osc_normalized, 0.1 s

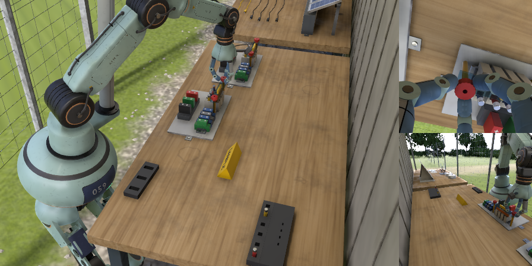R 164 577 96, 1 1 -100, 9 -100 -1, 21, tips 0 -19 146, 15 10 147, -17 8 147. Base. Camera 929 -682 935, -46 65 -60, 82 57 0

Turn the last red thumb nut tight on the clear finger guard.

[0.000, -0.001, 0.002, 0.000, 0.000, 0.141, 0.61, 0.000, -0.011, 0.001, 0.015, 0.009, 0.001, -0.010, 0.006, 0.001, 0.000, 0.000, 0.000]
